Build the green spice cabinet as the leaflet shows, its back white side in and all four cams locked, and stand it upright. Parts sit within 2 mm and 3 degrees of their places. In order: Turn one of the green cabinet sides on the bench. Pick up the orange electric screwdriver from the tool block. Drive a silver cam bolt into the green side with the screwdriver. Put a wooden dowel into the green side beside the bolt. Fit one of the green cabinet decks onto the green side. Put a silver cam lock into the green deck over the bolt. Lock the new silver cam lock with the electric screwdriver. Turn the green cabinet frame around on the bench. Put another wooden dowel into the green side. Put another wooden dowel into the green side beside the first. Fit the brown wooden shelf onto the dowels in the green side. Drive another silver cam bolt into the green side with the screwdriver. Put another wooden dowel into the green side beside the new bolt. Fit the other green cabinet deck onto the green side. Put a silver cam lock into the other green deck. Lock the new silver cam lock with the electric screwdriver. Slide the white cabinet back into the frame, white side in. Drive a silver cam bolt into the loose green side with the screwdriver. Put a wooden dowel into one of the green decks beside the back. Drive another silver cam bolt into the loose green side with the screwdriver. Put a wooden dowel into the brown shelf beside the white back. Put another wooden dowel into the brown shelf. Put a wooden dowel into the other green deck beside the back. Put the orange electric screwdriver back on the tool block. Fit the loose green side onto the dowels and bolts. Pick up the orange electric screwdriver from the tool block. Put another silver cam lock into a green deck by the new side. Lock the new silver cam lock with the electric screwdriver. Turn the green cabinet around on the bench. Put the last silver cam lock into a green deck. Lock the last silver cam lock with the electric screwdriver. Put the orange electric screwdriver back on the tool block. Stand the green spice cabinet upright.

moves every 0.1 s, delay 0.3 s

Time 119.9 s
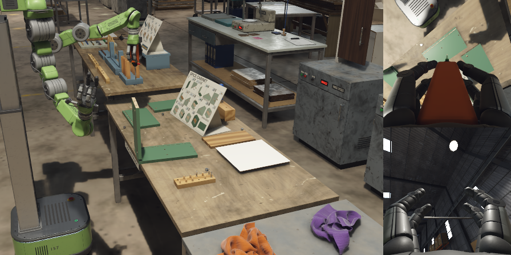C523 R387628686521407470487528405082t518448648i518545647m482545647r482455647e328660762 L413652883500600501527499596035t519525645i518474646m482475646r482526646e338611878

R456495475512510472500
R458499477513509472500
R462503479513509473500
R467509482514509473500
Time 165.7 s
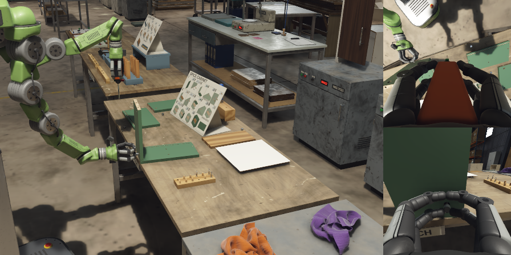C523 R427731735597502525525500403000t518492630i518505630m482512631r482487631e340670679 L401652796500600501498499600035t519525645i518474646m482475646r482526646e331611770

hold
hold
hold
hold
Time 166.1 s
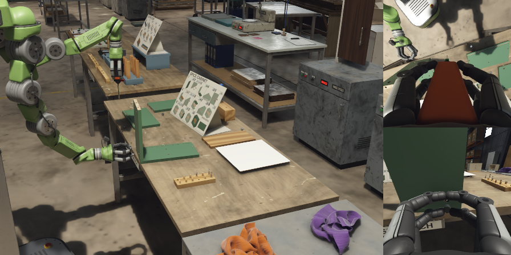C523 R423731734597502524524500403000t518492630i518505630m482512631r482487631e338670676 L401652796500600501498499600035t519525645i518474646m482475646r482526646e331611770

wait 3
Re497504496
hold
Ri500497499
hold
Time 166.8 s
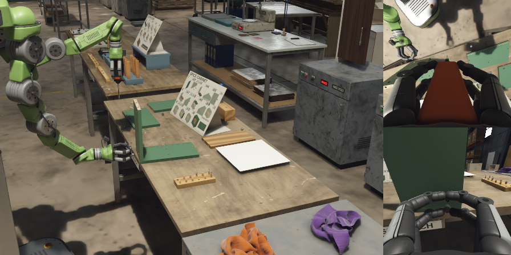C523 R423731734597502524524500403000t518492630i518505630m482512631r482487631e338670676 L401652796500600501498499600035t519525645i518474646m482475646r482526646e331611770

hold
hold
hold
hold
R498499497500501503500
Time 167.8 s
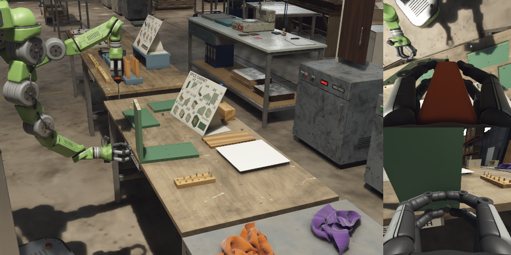C523 R422731732597508522522502402000t518492630i518504630m482512631r482487631e336670672 L401652797500600501498500600035t519525645i518474646m482475646r482526646e331611770

R495498484502506517500
R497499484502507518500i500498499
R498500485502507518500
R500499486502507518500
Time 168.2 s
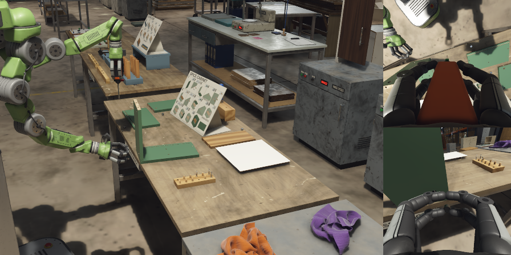C523 R420731724594532514512510401000t518492630i518505630m482512631r482487631e330666663 L401652796500600501498499600035t519525645i518474646m482475646r482526646e331611770

R502499486502507518500
R504499487502506518500
R506500488502506518500
R508500490502507518500
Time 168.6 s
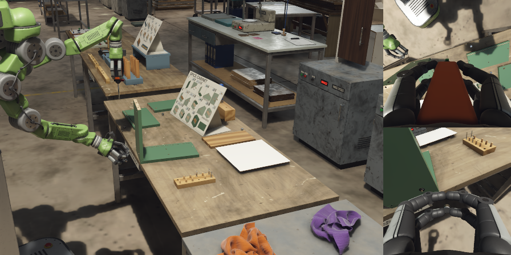C523 R419732718583556507498514401000t518492630i518505630m482512631r482487631e327659660 L401652796500600501498499600035t519525645i518474646m482475646r482526646e331611770

R511500491501507518500
R513499492501506518500
R515499493502506518500
R516500494502506518500
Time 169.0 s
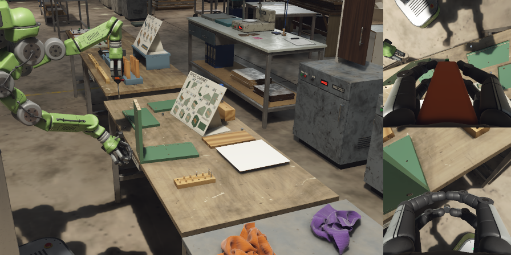C523 R423733713565576501485515402000t518492630i518505630m482512631r482487631e328653665 L401652796500600501498499600035t519525645i518474646m482475646r482526646e331611770

R519499495502506518500
R521499495502507518500
R522500495502507518500
R523500496501506518500
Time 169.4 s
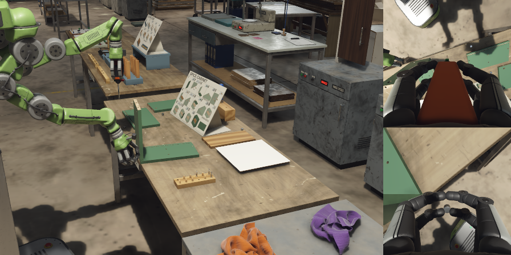C523 R429734710542591499472512405000t518492630i518505630m482512631r482487631e338650673 L401652796500600501498499600035t519525645i518474646m482475646r482526646e331612770

R524499497501506517500
R522498498502506515500
R517498499502504511500
R511498499501503507500
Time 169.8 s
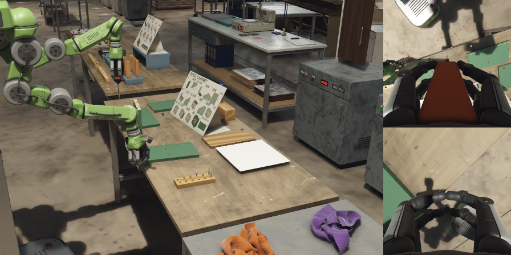C523 R439734708516599499460505408000t518492630i518505630m482512631r482487631e358647681 L401652796500600501498499600035t519525645i518474646m482475646r482526646e331612770

hold
R499497499i500497499
R498498500500500500500
hold
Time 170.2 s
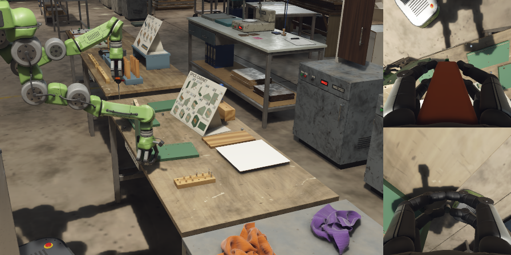C523 R445735708500600501454501411000t518492630i518505630m482512631r482487631e376643684 L401652796500600501498499600035t519525645i518474646m482475646r482526646e331612770

hold
hold
hold
hold
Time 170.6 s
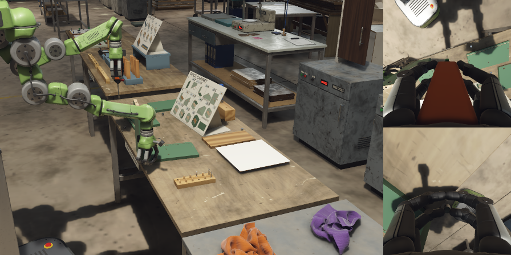C523 R445734708500600501454501411000t518492630i518504630m482512631r482487631e377642685 L401652796500600501498499600035t519525645i518474646m482475646r482526646e331611770

B502499500
B510494500
B520488500
R502501500 B530482500
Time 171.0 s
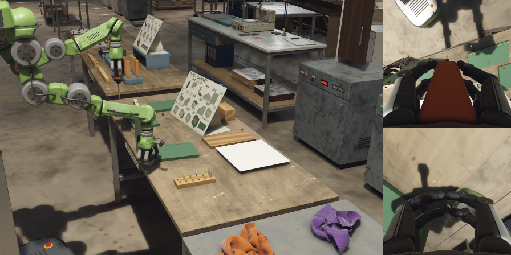C523 R445734708500600501454501411000t518492630i518504630m482512631r482487631e377642685 L401652796500600501498499600035t519525645i518474646m482475646r482526646e331611770

B538477500
Ri500498498 B543474501
B545473501
B544474500
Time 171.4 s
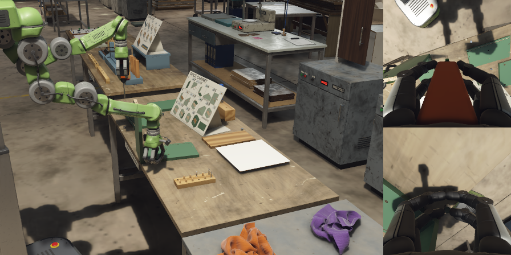C523 R455734709501600501454501411000t518492630i518504630m482512631r482487631e386642686 L411651798501600501498499600035t519525645i518474646m482475646r482526646e340611771

Ri500498499 B541476500
B534479500
B526484500
B517490500
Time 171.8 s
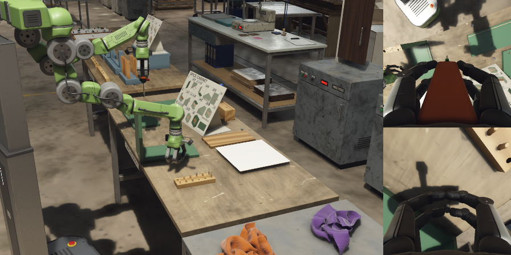C523 R480735712500600501454500411000t518492630i518505630m482512631r482487631e409642689 L436652801500600501498499600035t519525645i518474646m482475646r482526646e363611774

B507496500
hold
hold
hold
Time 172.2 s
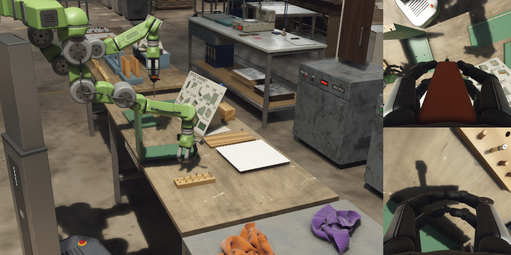C523 R492735713500600501454500411000t518492630i518505630m482512631r482487631e422642690 L448652802500600501498499600035t519525645i518474646m482475646r482526646e376611776

hold
hold
hold
hold
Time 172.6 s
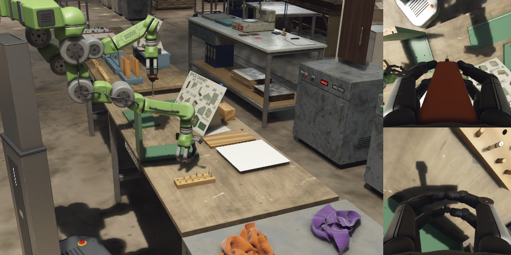C523 R490734713500600501454501411000t518492630i518505630m482512631r482487631e422642690 L445651802500600501498499600035t519525645i518474646m482475646r482526646e376611776

hold
hold
hold
hold
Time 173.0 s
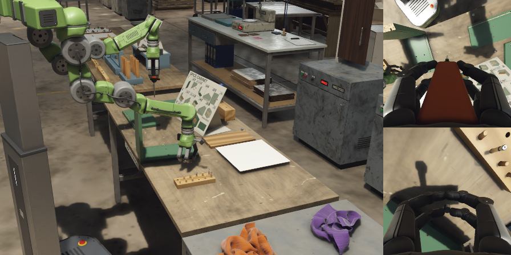C523 R492735714500600501454500411000t518492630i518505630m482512631r482487631e423642690 L447652802500600501498499600035t519525645i518474646m482475646r482526646e377611776

hold
hold
R499499500
hold
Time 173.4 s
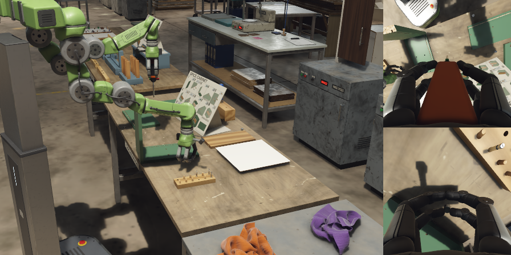C523 R491734713500600501454501411000t518492630i518505630m482512631r482487631e423642690 L446652802500600501498499600035t519525645i518474646m482475646r482526646e377611776

hold
hold
Ri500497499
hold
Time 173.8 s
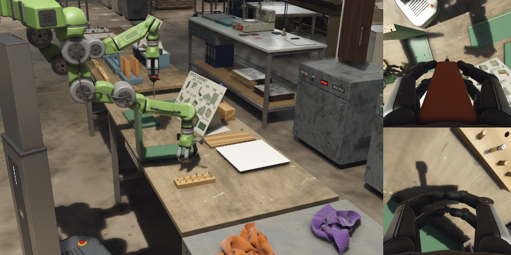C523 R491734713500600501454501411000t518492630i518505630m482512631r482487631e423642690 L447652802500600501498499600035t519525645i518474646m482475646r482526646e377611776

R499499499
R498499496
R498499494499501499500e498504498
R498499496e499504499
Re502501501
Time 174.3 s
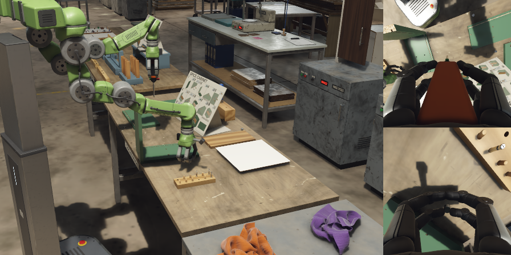C523 R491734713500600501454501411000t518492630i518504630m482512631r482487631e423642690 L447652802500600501498499600035t519525645i518474646m482475646r482526646e377611776

L498498500
hold
hold
R499504500
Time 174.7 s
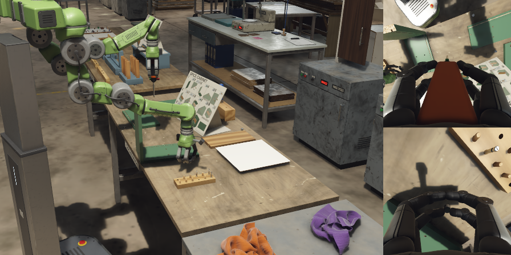C523 R491734712501600500454500411000t518492630i518504630m482512631r482487631e422643690 L447652802500600501498499600035t519525645i518474646m482475646r482526646e377612776

R498510500i500498498
R498514500
R499515500
R499512500i500498499
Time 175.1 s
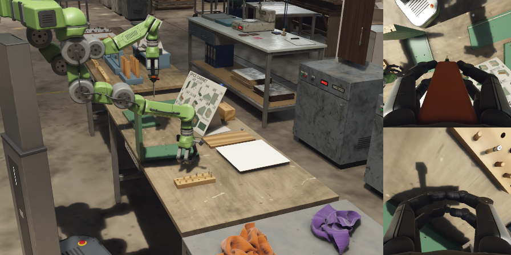C523 R491736712500600500454500411000t518492630i518504630m482512631r482487631e422644690 L447652802500600501498499600035t519525645i518474646m482475646r482526646e377612776

R499508500
hold
hold
hold
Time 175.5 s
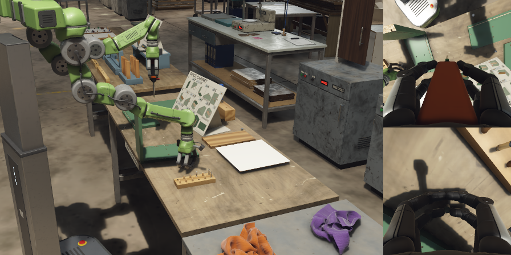C523 R491742712500600500454500411000t518492630i518505630m482512631r482487631e424646690 L447652802500600501498499600035t519525645i518474646m482475646r482526646e377612776

hold
hold
R498499500
R498500500
hold
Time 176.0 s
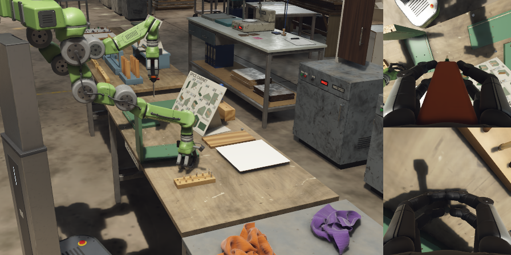C523 R491743712501600500454500411000t518492630i518505630m482511631r482487631e424646690 L447652802500600501498499600035t519525645i518474646m482475646r482526646e377612776

R499500499
R499501499
hold
hold
